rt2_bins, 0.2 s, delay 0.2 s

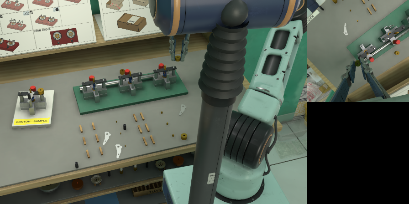R 568 -14 136, 0 0 -100, 31 95 0, 19. Camera -565 379 979, 72 -20 -66, -24 -97 2

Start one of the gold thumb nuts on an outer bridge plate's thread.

0 128 128 124 127 128 130 255
